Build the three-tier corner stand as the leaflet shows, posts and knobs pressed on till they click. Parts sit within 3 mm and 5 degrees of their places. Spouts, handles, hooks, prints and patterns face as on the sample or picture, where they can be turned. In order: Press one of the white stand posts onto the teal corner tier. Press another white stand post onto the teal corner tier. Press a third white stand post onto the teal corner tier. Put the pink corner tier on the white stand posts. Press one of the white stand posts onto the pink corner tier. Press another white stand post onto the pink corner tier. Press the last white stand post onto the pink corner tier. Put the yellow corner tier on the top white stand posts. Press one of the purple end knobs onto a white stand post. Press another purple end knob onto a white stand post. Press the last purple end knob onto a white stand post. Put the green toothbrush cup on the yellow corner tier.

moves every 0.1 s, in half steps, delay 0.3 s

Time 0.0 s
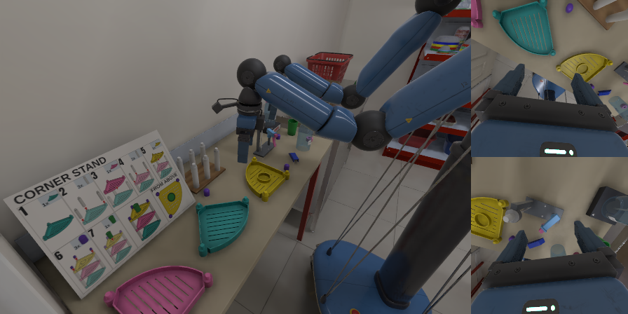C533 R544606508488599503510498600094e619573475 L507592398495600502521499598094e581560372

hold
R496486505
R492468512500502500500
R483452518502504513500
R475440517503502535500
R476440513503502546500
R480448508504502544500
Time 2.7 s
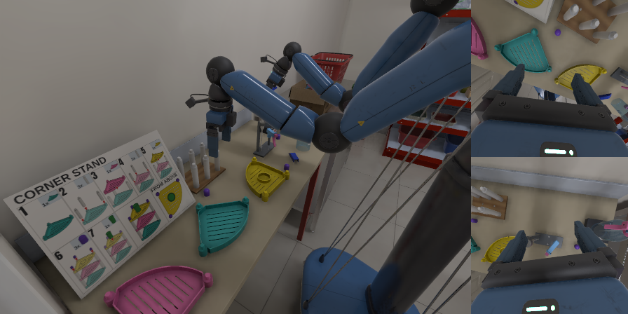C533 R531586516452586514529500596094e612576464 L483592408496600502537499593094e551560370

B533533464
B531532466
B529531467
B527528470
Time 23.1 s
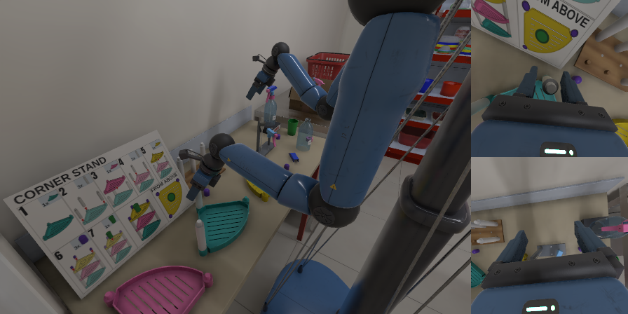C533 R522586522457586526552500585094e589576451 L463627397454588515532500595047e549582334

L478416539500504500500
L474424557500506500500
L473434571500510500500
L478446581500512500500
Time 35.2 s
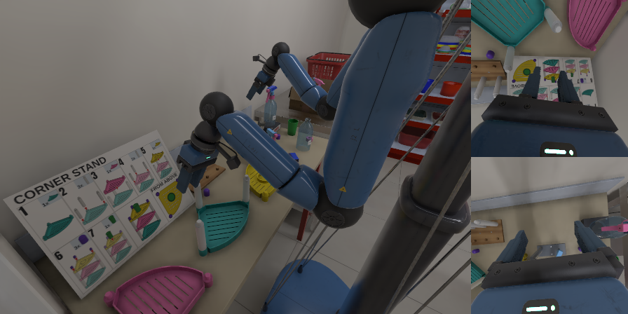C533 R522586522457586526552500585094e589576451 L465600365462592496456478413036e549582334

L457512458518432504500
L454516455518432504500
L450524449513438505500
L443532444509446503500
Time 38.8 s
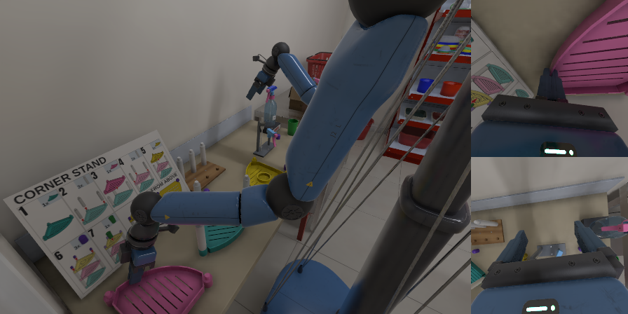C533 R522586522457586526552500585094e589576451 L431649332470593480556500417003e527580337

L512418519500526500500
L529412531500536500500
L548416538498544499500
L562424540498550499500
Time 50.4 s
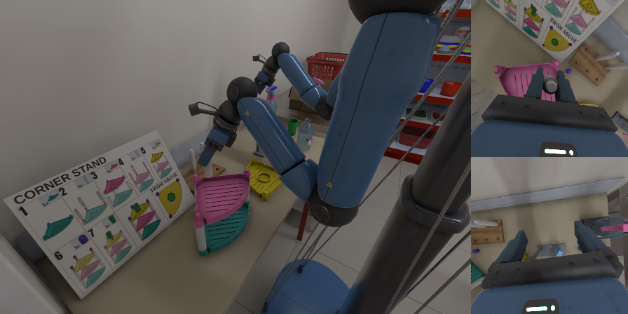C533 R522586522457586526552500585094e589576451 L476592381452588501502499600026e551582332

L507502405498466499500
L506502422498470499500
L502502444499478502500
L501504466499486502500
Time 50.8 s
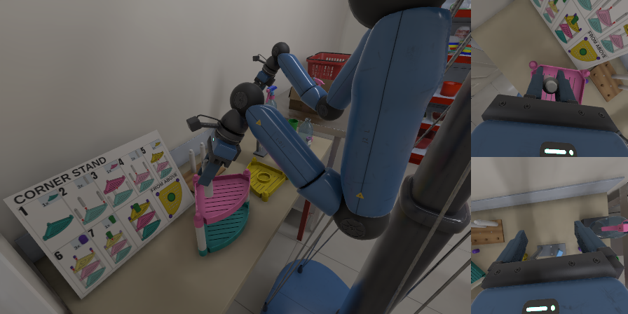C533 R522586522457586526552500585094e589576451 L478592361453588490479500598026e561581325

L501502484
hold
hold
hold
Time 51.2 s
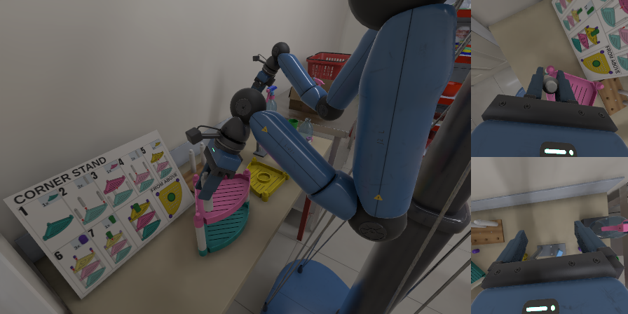C533 R522586522457586526552500585094e589576451 L479593352454587484468500595026e565580324

hold
L489502501
L477504500501498498500
L470508502
L470510502
L478512501
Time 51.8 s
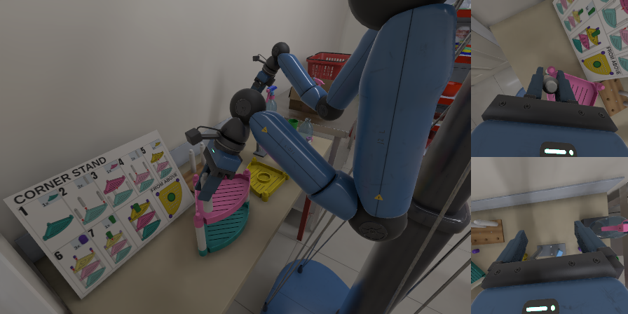C533 R522586522457586526552500585094e589576451 L477593352454587484467500595026e563581326

L489510501
L496510501
L500510500
L501512498
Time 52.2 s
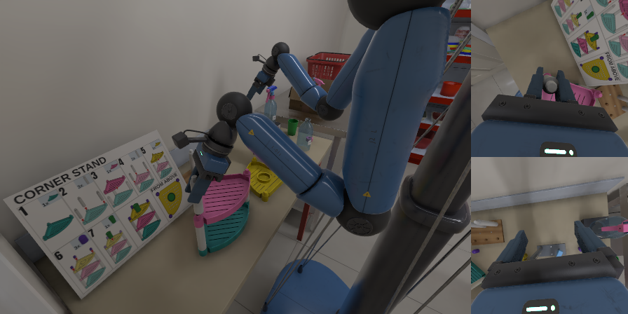C533 R522586522457586526552500585094e589576451 L471595353455588484467500594026e560581328

L500516500
L500518500
L500518500
L500518500
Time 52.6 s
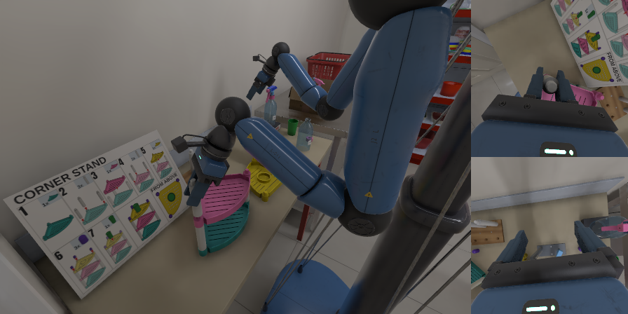C533 R522586522457586526552500585094e589576451 L471598353455588484467500594026e561581328

L500516500
L500524500
L500528500
L500528500
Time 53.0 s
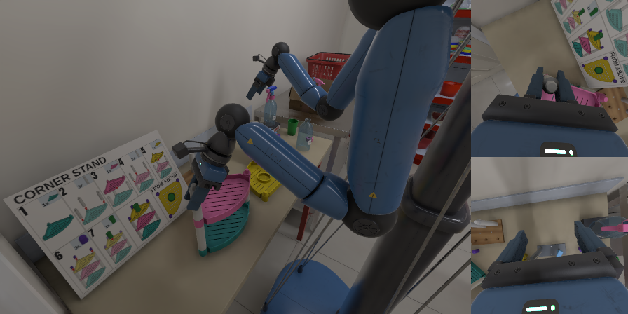C533 R523586522457586526552500585094e589576451 L471601353454587484467500594026e563581327

hold
hold
L501516498499500496510
L501506498499500496522
L500502500
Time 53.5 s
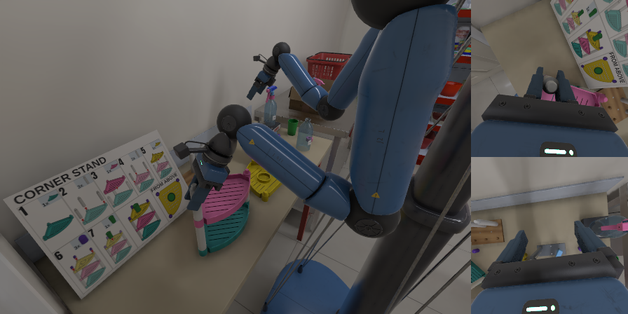C533 R523586522457586526552500585094e589576451 L471601353453587484467499594026e563581327

L498498499
hold
hold
hold
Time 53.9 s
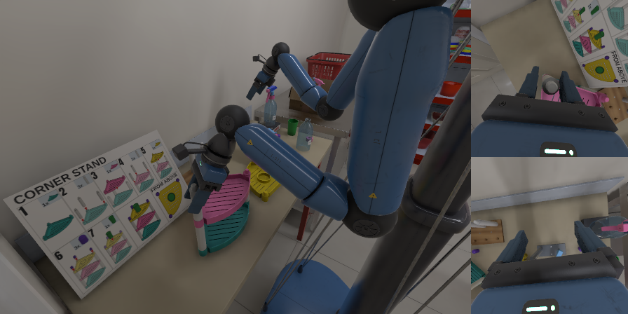C533 R522586522457587526552500585094e589576451 L471602353455588484467500594048e562581327

hold
hold
L500480500
L499456502500502500500
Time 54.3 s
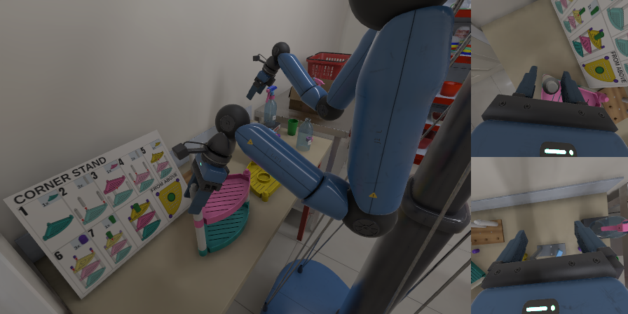C533 R523586522457586526552500585094e589576451 L471601353455588484467500594048e562581327

L490436503501504503500
L480424508502506507500
L469426523503510510500
L462438544504516514500
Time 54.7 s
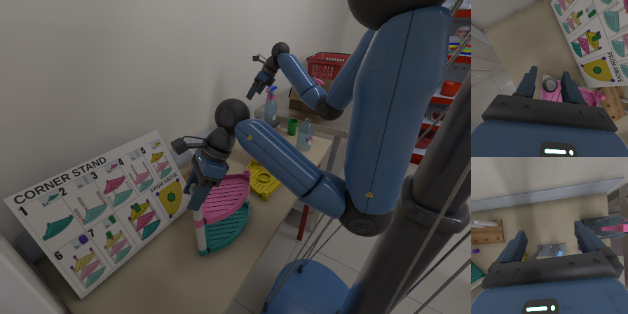C533 R522586522457586526552500585094e589576451 L471595353454588484468500595048e558582329

L463462570505526521500
L471486591507532523500
L477504602508536526500
L481516605510536527500
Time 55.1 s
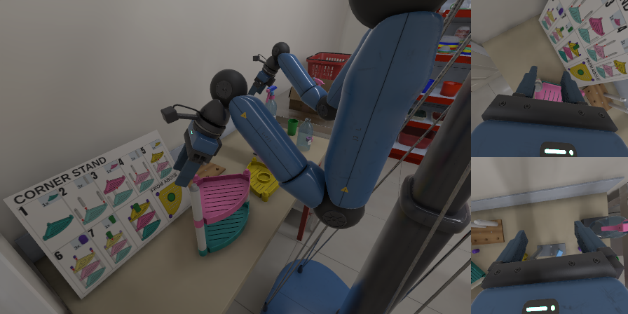C533 R522586522457586526552500585094e589576451 L464580360445583492478495597048e549582334

L483526606511536525500
L484530609510534520500
L486534607506532513500
L489536604501532509500
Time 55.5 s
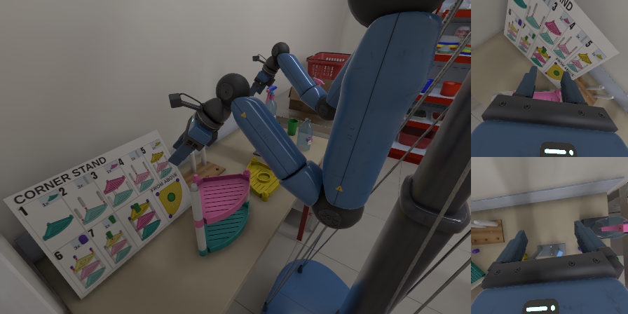C533 R522586522457586526552500585094e589576451 L458581383431571513506488599048e551582332

L494540604496530501500
L496542602491528495500
L495544600487524489500
L497548596484520484500
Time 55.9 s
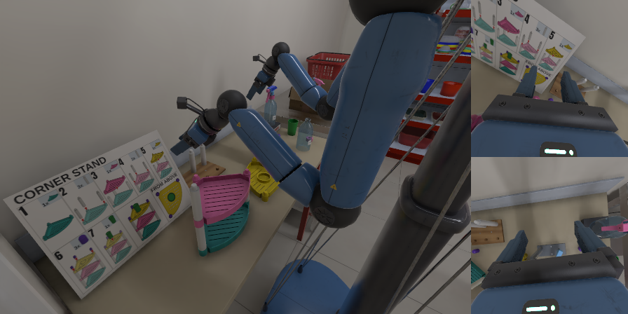C533 R522586522457586526552500585094e589576451 L455589406430564531531487594048e546582337

L495552594481518481500
L494554591479514480500
L492556586481512481500
L490556583484510484500
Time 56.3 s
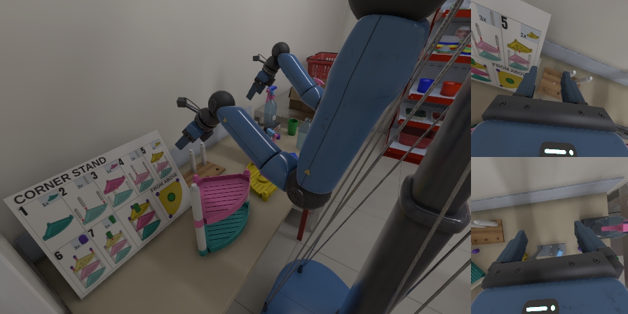C533 R522586522457586526552500585094e589576451 L454599428442574535545493589048e534580352

L490552573489508490500
L492544559494506494500
L495532539497504497500
L497520522
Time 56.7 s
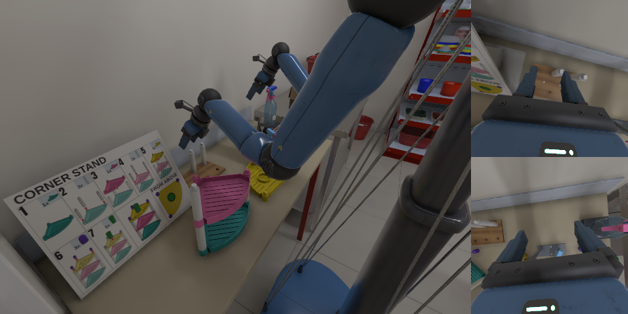C533 R522586522457586526552500585094e589576451 L451611447455585528552499585048e524572369

L499510510
hold
hold
hold
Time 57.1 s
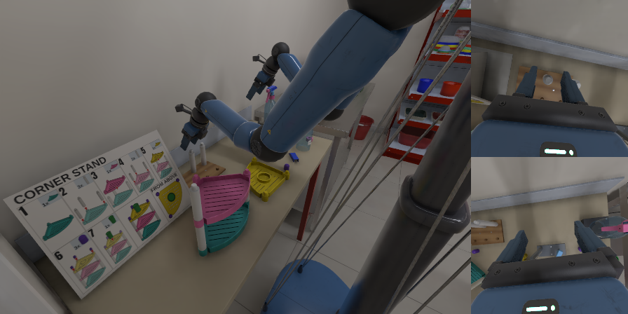C533 R522586522457586526552500585094e589576451 L450618455458587527554500584048e521569374

hold
L498518499
L499540497
L499554497
L500556500
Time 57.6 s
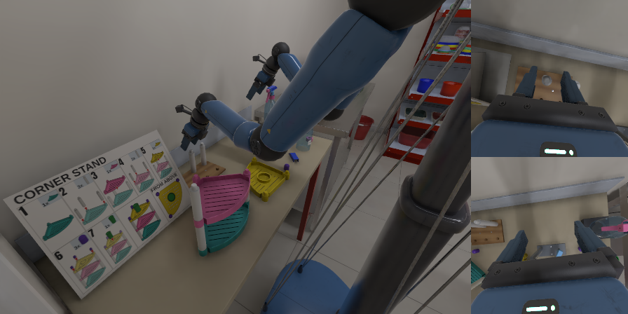C533 R522586522457586526552500585094e589576451 L450619455458586527554500584048e521569374

L500550500
L500540500500502500480
L501530498
L503522499
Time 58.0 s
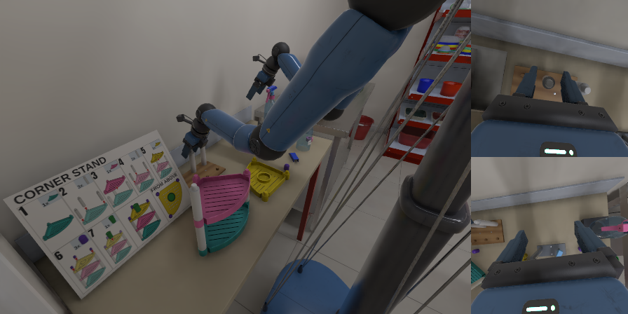C533 R522586522457586526552500585094e589576451 L450630455458587527554500584048e520568375

hold
L501502498
hold
L500500500500500500472
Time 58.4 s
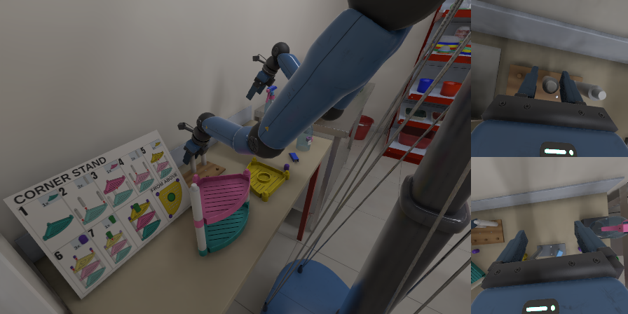C533 R522586522457586526552500585094e589576451 L450636455458587527555500584030e520567375

hold
hold
hold
L500480500
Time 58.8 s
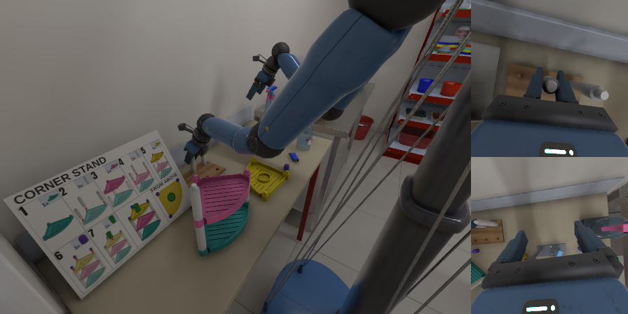C533 R522586522457586526552500585094e589576451 L450636455458587527555500583026e519567375

L501458496
L507446479500498500500
L516440461500496500500
L522436442500494500500
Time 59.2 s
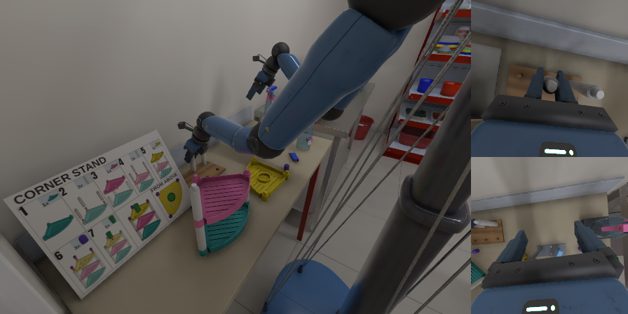C533 R522586522457586526552500585094e589576451 L450630454458587527555500584026e520568374

L527436427500494500500
L530438419498494499500
L530438419498492499500
L528440419500490500500
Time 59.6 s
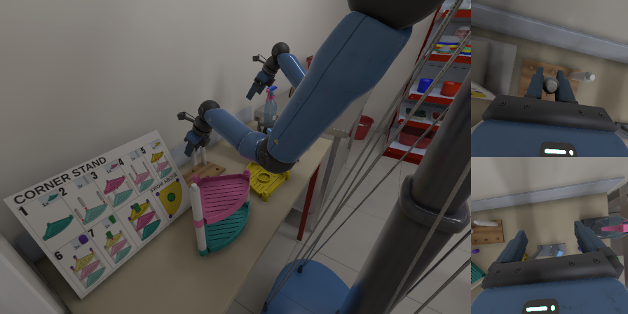C533 R522586522457586526552500585094e589576451 L456616441457586526552500586026e527575363

L529442417500490500500
L531442417498490499500
L531444417498490499500
L530450413498488499500
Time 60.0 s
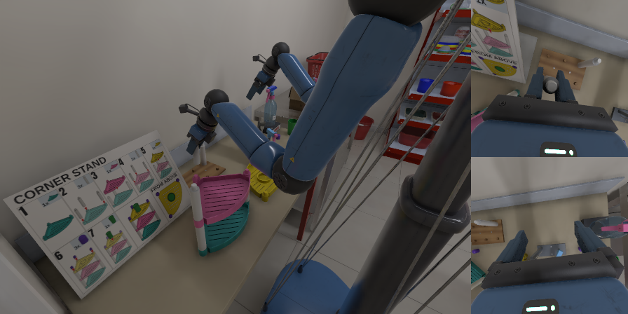C533 R522586522457586526552500585094e589576451 L461605425456586524547499588026e535580352

L531456411498488499500
L528474419500488500500
L523492427500488500500
L516500448498490499500
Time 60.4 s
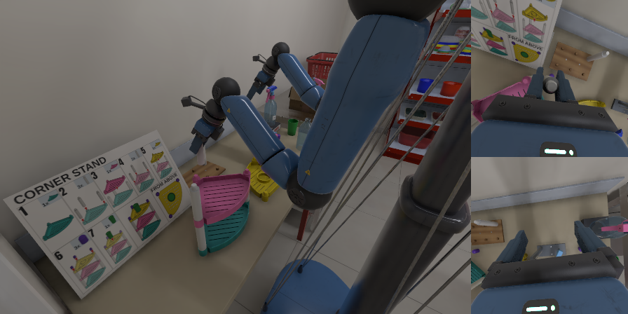C533 R522586522457586526552500585094e589576451 L469592404454587520538500592026e542582342

L509502469498494499500
L503502486
L501500496
hold
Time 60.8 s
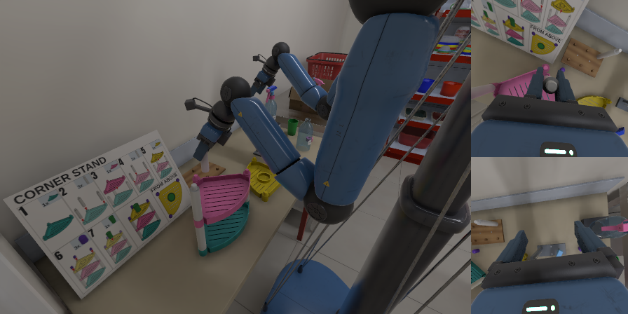C533 R522586522457586526552500585094e589576451 L473592395453587517533500594026e548582335

L500500500
hold
hold
L488502504
L474504508
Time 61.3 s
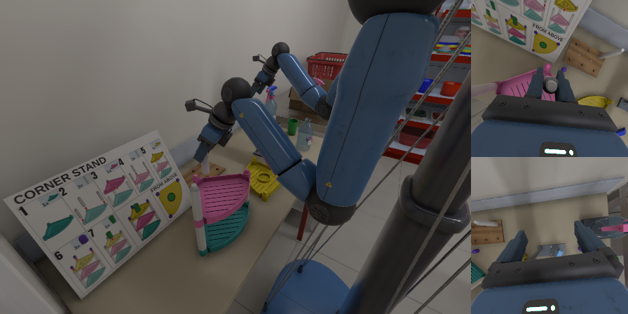C533 R522586522457586526552500585094e589576451 L473592394453587516533500594026e548582335

L466508512
L466512512
L474512508
L484510505
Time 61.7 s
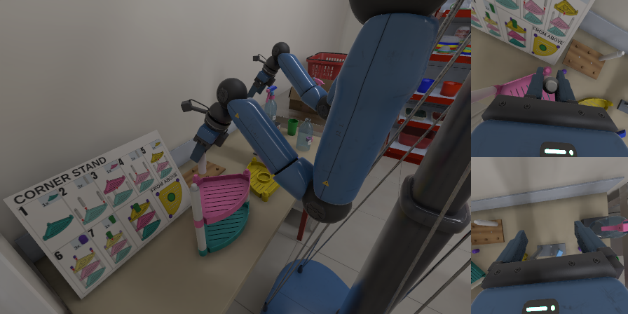C533 R522586522457586526552500585094e589576451 L467594396453587516533500594026e545582338

L493510502
L500510500
L503514499
L500516500
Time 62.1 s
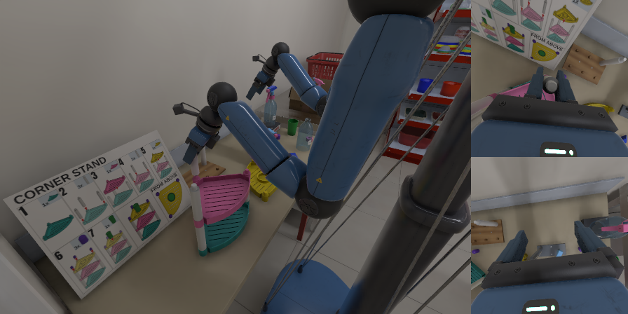C533 R522586522457586526552500585094e589576451 L464596397453587516533500594026e543582339

L500518500
L500518500
L500518500
L500518500
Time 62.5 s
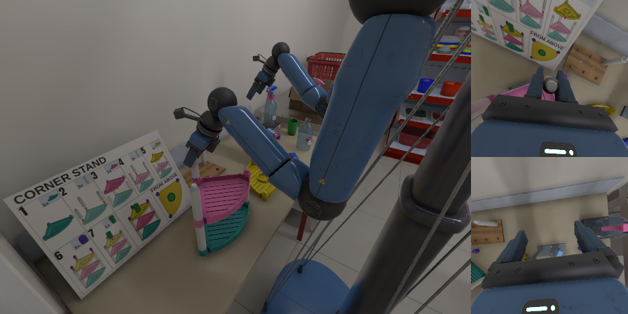C533 R522586522457586526552500585094e589576451 L464600397453587516533500594026e545582338

L500524500
L500530500
hold
L500530500
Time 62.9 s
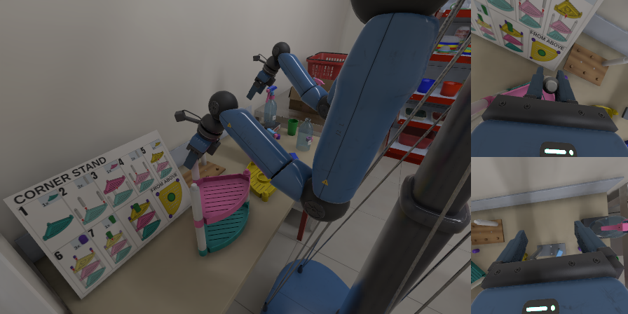C533 R523586522457586526552500585094e589576451 L464601397452586517533500595026e545582338

hold
hold
L501516498499500496510
L501506498499500496522
L498502499
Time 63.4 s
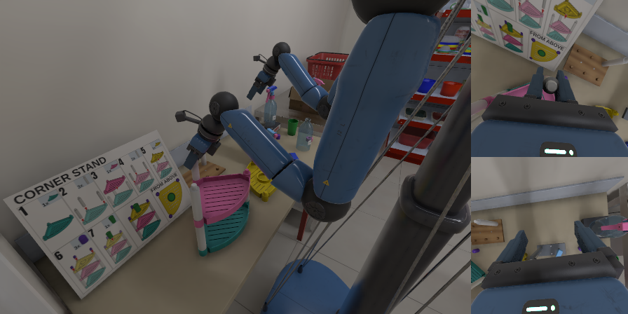C533 R523586522457586526552500585094e589576451 L464601397451586517533500594026e545582337

hold
hold
hold
hold
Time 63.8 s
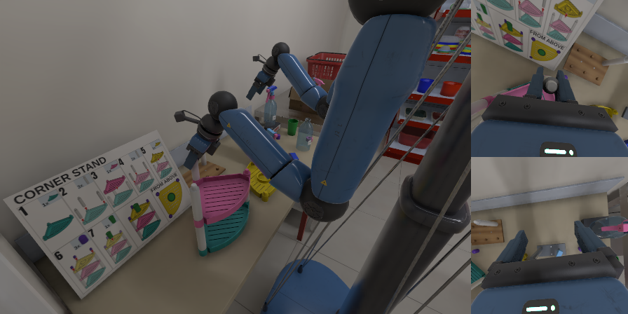C533 R522586522457586526552500585094e589576451 L463601397453587516533500594035e545582338

hold
hold
R481510483500496500460 L500480500
R462518464500490500460 L500458500
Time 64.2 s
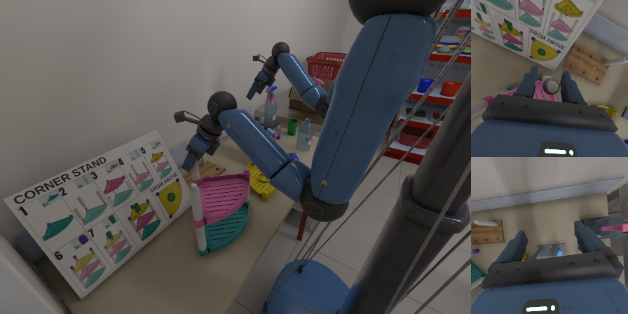C533 R523586522457586526552500585094e589576451 L464601397453587517533500594047e545582338

R444526447500484500460 L490440499500498500500
R432530434500482500500 L479432493500494500500
R427534430500480500467 L465438479500490500500
R425536430500480500500 L458454462498486499500
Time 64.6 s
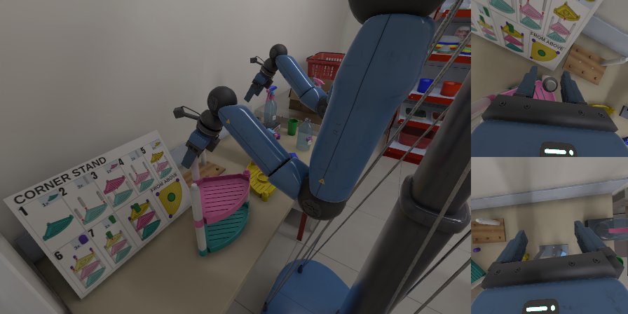C533 R517589517456587524548500588088e588576448 L463595397453587517533500595047e542582341

R424536432500482500500 L460476438498480499500
R426534432499482502500 L466496414500474500500
R427532430499482502500 L478510399500472500500
R427532430500484500500 L489516397499474502500
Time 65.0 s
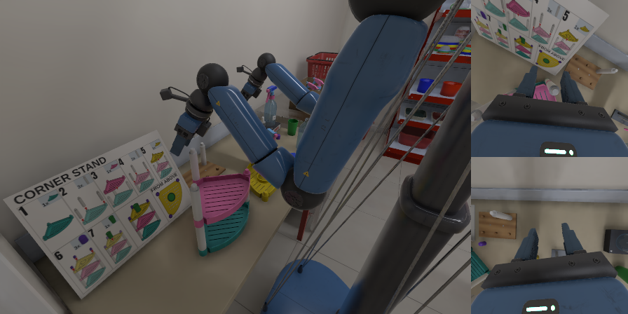C533 R500597502453587517534500594048e584576444 L456583391452587512524500597047e534581345

R423532433500484500500 L493520396499472502500
R423532435499484502500 L495522397500472500500
R424534438499484502500 L497524398500472500500
R425538440500486500500 L499526398498470499500
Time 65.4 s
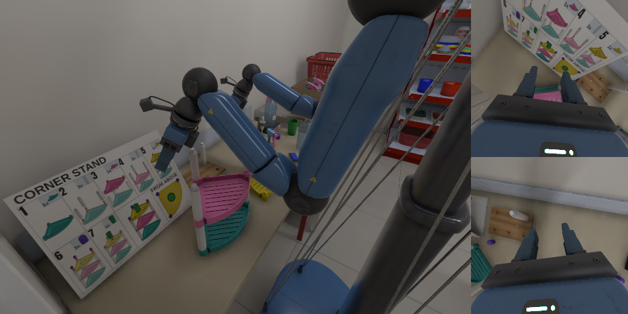C533 R484605486452587511521500598048e578575441 L451585369450587502504500600047e540582339

R430534451500488500500 L499528398497470501500
R443530461499492502500 L504532398499470502500
R462524476499494502500 L507536401500470500500
R477516488 L511540407498472499500
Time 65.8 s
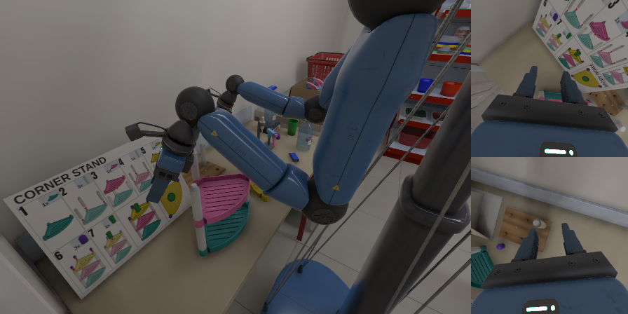C533 R465614471451587505509500600048e568571440 L451592343451587490479500598047e547582335

R489506496 L511538419498476499500
L512534434498480499500
L509524456499484502500
L505516474499490502500
